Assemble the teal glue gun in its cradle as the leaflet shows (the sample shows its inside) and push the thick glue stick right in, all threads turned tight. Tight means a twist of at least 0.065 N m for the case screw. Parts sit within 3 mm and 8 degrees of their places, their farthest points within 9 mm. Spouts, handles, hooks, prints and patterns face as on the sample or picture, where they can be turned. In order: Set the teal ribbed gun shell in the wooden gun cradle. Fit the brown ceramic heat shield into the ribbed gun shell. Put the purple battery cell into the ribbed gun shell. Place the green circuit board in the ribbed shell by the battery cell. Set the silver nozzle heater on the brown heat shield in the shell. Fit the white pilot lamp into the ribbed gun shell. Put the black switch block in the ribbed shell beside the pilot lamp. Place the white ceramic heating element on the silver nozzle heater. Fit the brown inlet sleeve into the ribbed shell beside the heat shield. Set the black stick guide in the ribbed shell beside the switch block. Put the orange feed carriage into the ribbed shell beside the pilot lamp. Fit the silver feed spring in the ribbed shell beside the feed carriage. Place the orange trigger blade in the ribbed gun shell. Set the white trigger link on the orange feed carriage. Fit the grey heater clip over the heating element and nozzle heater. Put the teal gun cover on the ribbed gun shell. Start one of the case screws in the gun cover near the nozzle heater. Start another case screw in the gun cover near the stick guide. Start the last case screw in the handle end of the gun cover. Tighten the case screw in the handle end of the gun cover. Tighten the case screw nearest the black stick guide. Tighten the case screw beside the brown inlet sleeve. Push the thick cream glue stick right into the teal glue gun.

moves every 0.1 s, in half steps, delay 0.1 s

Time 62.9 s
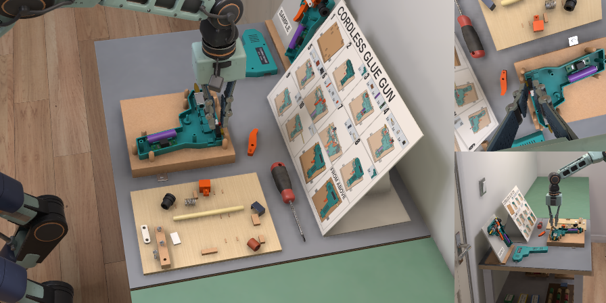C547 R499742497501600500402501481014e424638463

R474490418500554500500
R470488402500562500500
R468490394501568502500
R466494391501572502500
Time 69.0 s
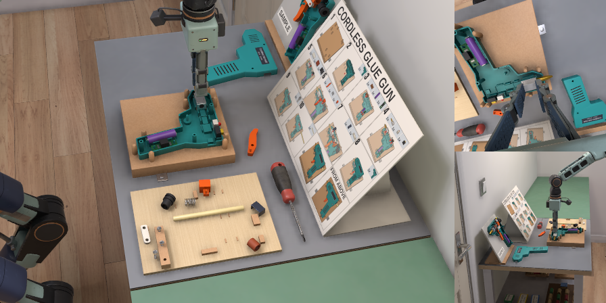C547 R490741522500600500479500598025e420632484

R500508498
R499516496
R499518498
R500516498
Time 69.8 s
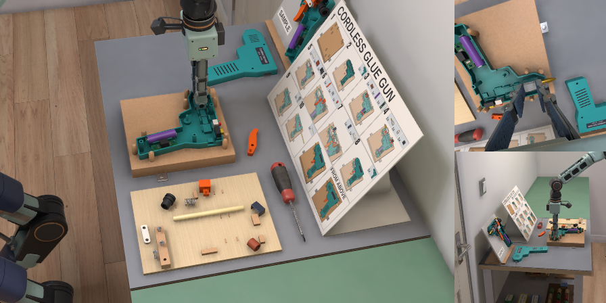C547 R490746522500600501479500598025e422633484

hold
R500502500498500500510
R500502500498500500504
hold
hold
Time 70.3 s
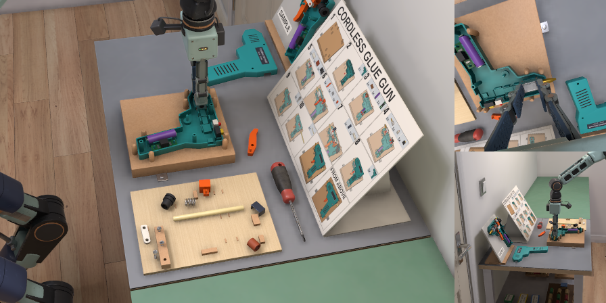C547 R490746522500600500479500598030e422634485

R500488500
R500470500
R506466483500506500500
R516478452500516500500
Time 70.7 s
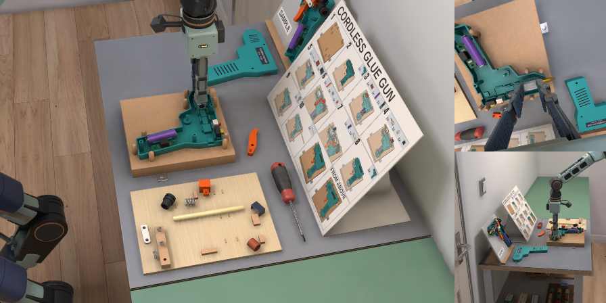C547 R490742522501600500480500598030e420632484

R525490422502524500497
R534492401502532500500
R537492390500536500500
R538494386500536502500
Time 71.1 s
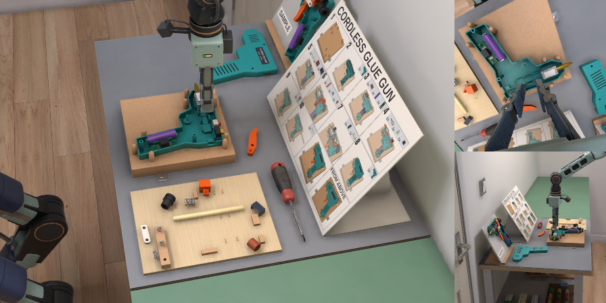C547 R496740504500600500500500600027e420632478

R538496384500536502500e514516460
R539496382498538500500e514518458
R538498384498536500500
R538502386498536500500
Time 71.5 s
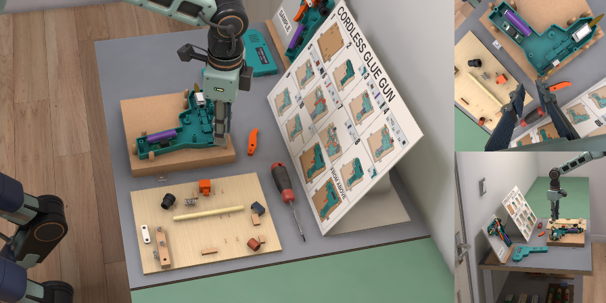C547 R504739478500600500528500596027e424636469

R538506384500536500500
R538508386500536498500
R538510386499536498500
R538510384498536500500
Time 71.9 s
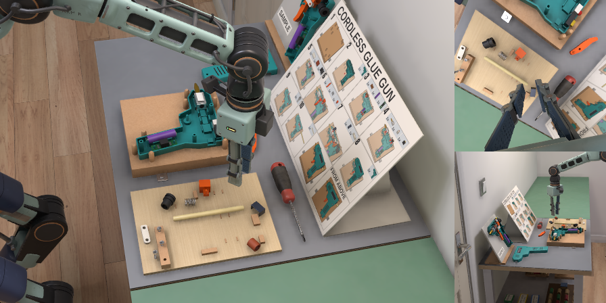C547 R512740453500600501553500585027e430645461

R536518393498534500500
R530534409498530500500
R522542435498522500500
R513542464499512498500
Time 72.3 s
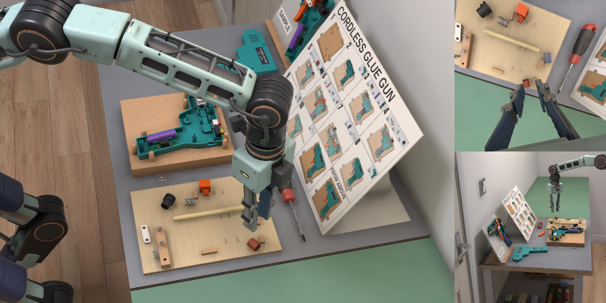C547 R519745431499600500572501570027e437659453

R505530487499506498500
hold
R500502500500500500500
hold
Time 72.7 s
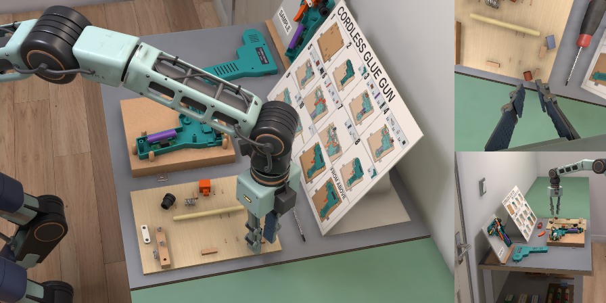C547 R520751428500600500575500566027e438661453

hold
R500514502
R500526502
R500528500
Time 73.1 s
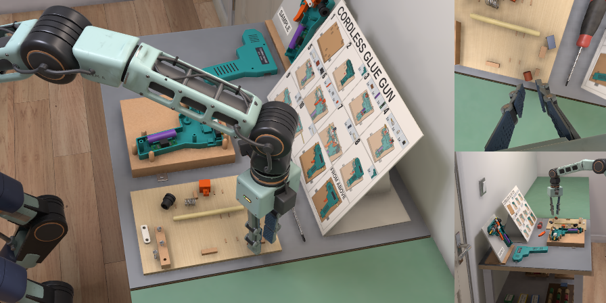C547 R520752428500600500575500566027e439662452

R500520500
R500512500
R500504500500498500486
hold
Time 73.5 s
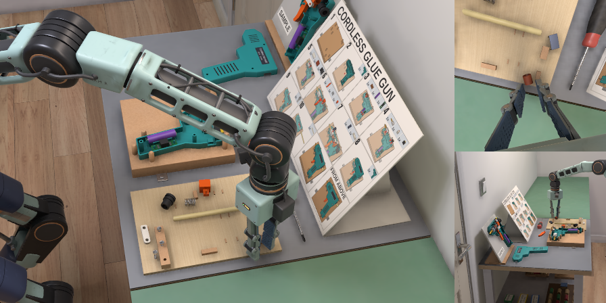C547 R520756428500600500575500567027e439663452

hold
hold
hold
hold
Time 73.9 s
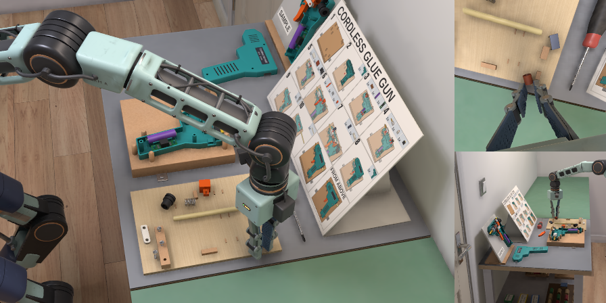C547 R520756428500600500574500567017e439663452

R500500500500500500495
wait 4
R500480500
R500460502500502500500
R494442515500504500500
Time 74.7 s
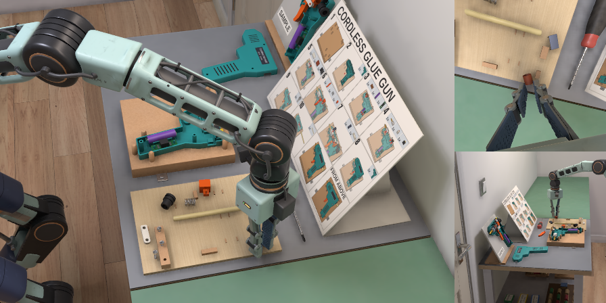C547 R520752428500600500574500567017e438661453

R488436534500506500500
R478444567500510500500e471440528
R467456595500516502500e464432539
R461472610500520502500e465434551
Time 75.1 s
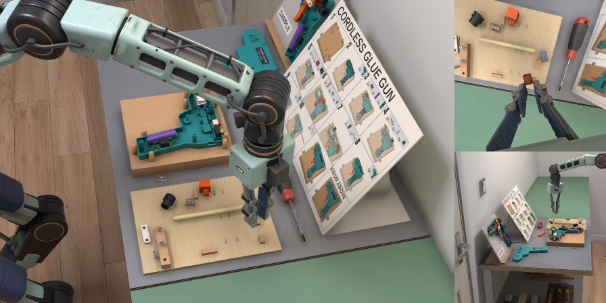C547 R515740441500600499580500561017e432648459

R461484618502522500500
R459492618502522500500
R459494618501522502500
R460498616501522502500
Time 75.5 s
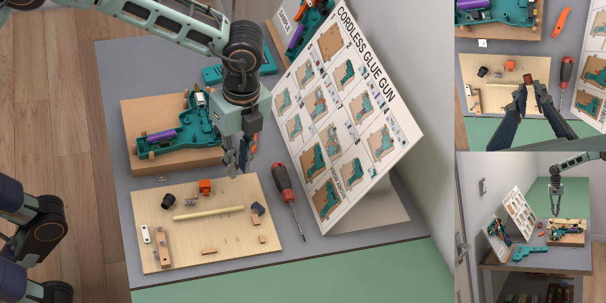C547 R507738467500600500589500546017e425636472

R460504616500520500500
R460508616500520500500
R462510616502520500500
R463512610502520500500
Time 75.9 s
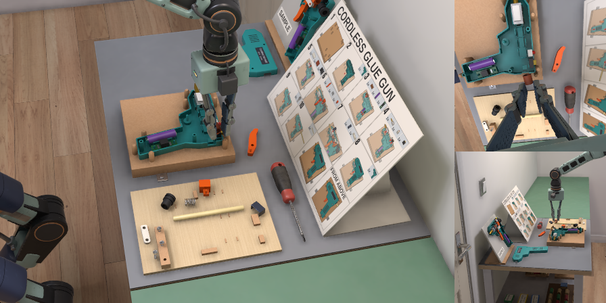C547 R498739493500600499595500532017e419631483

R466510597502518500500e490492533
R475514570502514500500
R485518544501508502500
R492512523500504500500
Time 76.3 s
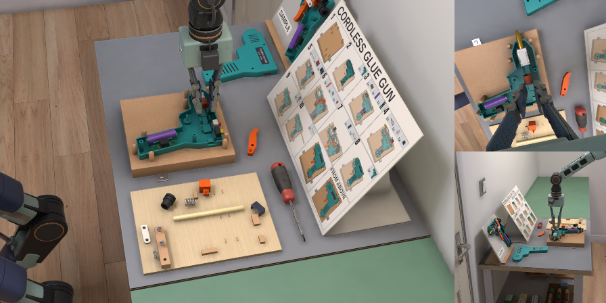C547 R492742509499600500598501522017e418630489

R499504506500502500500
hold
hold
R502510500
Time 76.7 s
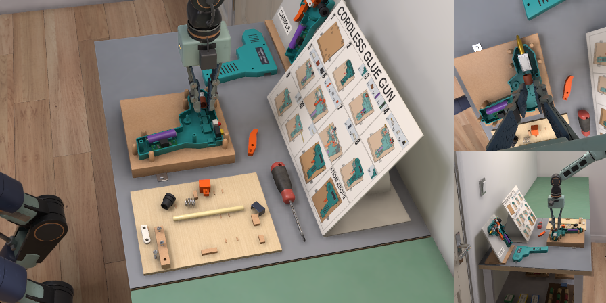C547 R492743510499600500598501521017e418630490

R502520500
R502522500
R500518500
R500516500
